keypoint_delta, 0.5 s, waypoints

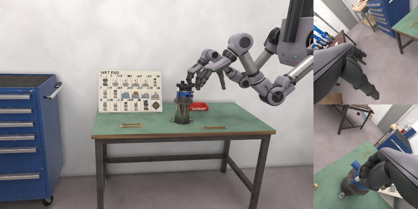R 267 364 1658, 0 100 0, -93 0 -38, 19, tips 15 30 124, 22 64 125, 5 64 125, -11 40 61, -27 38 56. L 245 241 1047, 0 100 0, 100 0 6, 96, tips 15 12 123, 26 -105 124, 5 -106 125, -16 -106 122, -40 -102 103. Base. Camera 653, 1 30 95, 100 -4 0

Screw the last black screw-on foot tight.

R499500499482501470516500531t502511497i500497499m500495498r500501497l500500497 L500500500t500500500i500500500m500500500 B500500500
